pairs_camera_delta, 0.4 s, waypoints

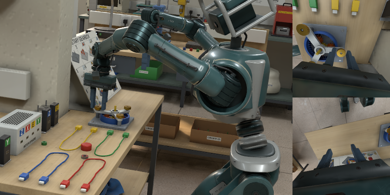R -4 -135 2049, -10 96 26, -18 24 -95, 60. L -179 30 1814, -10 96 25, -93 -18 31, 33. Base. Camera 574, 9 -96 -26

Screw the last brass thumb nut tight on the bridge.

R: position x=+0 y=+0 z=+0 | L: position x=-1 y=+0 z=+0 rotation rx=+0.0 ry=+0.3 rz=+0.0 grip=-33 | base forward=+0 left=+0 turn_left=+0.0
